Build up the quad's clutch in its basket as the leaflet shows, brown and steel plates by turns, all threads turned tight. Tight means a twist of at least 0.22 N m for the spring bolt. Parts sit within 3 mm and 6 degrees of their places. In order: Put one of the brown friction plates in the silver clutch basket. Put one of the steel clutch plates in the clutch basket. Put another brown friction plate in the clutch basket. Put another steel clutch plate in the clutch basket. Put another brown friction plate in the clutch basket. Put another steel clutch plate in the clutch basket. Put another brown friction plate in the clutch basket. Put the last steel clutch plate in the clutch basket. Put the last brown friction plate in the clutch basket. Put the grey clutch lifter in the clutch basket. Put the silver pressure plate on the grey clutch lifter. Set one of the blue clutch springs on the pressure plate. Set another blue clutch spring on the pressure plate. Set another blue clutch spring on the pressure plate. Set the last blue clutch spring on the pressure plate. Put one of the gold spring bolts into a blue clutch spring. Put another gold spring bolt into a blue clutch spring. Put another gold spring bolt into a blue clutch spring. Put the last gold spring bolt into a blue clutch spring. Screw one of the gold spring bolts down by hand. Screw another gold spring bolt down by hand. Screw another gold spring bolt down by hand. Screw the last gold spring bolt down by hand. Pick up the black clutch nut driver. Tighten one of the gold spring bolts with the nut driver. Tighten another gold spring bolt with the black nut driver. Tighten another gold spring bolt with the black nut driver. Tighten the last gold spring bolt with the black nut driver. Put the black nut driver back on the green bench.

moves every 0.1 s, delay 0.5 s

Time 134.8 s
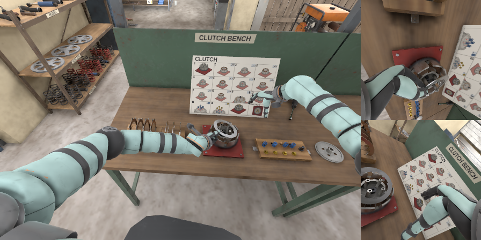C548 R588624378500600500461500592081t513490603i518589604m503590605e604574285 L545646361576496565497400497000t513465604i514454605m506462552e449595312 E511547

L499507499502500494500
L499507499501499496500
L498508499
L499507499
L499506499
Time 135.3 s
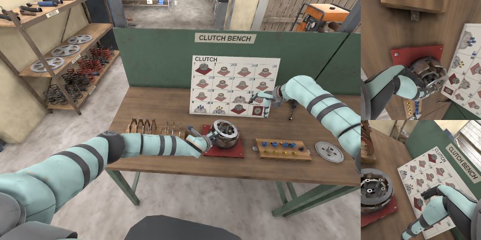C548 R588624378500600500461500592081t513490603i518589604m503590605e604574285 L546647362575491565492400496000t513465604i514454605m506462552e449598310 E511547

L498506499
L499506499
L499507499
L498506499
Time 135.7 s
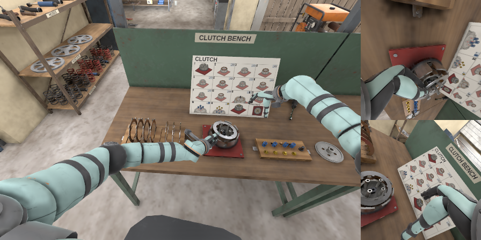C548 R588624378500600500461500592081t513490603i518589604m503590605e604574285 L546651362574485566486401494000t513465604i514455605m506462552e450604305 E511547

L498503499
hold
hold
L500499500
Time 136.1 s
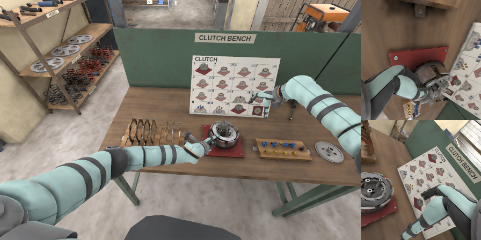C548 R588624378500600500461500592081t513490603i518589604m503590605e604574285 L546655362574485566486401494000t513465604i514455605m506462552e452606303 E511547

Lt502492497i501505498
Lt500497499i500501499
L500498500t500501500i500499500
L500497500i500498500
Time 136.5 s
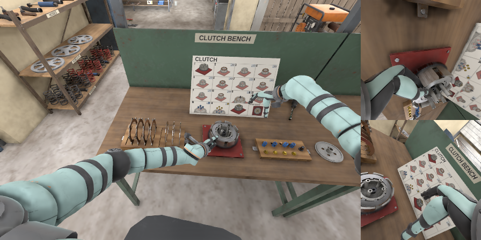C548 R589624379500600500461500592081t513490603i518589604m503590605e604574285 L546657362574485566486401494000t513466604i514456604m506462552e453607302 E511547

Lt500501499i499497500
L498497499t500501499i499496500
L497497498t500505500i499492501m500500501
L495498496t500505500i499490502m500500502
L493498494i498489502m500501506
